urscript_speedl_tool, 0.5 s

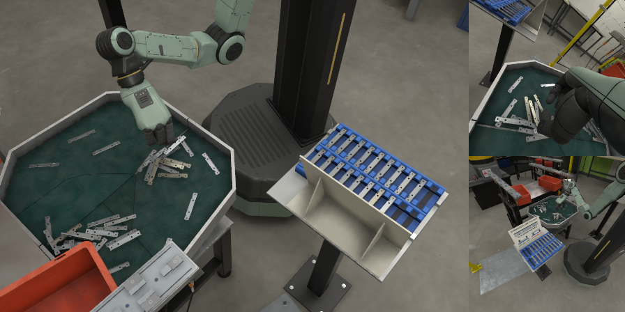R -196 912 711, 1 100 -1, 53 -1 -85, 6, tips 22 38 129, 24 74 131, 8 52 90, -14 48 80. Base. Camera 1010, -1 81 58, 100 1 0

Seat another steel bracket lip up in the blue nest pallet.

speedl(in_tool([-0.189, -0.140, 0.052, 0.00, 0.00, 0.00]), a=5)
rq_move(242)
set_thumb([0.000, 0.000, 0.000])
set_index([0.000, 0.000, 0.000])
set_middle([0.000, 0.000, 0.000])
set_ring([0.000, 0.000, 0.000])
set_base([0.000, 0.000, 0.000])
